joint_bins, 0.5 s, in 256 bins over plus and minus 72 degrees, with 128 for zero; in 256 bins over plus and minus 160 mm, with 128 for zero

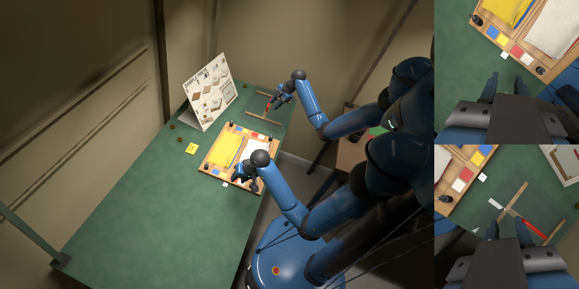R joints 29 20 101 15 -108 -83, 546 -407 121, 31 11 -94, 83 -51 22, 38. L joints -10 0 125 0 -108 -45, 460 150 105, 29 -5 -95, -78 -58 -21, 38. Torso joints 681. Base. Camera 262 783 1069, 30 -58 -75, -83 -55 9

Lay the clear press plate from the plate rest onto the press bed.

133 143 105 124 131 89 102 133 133 122 125 126 102 103 128 128 128 128
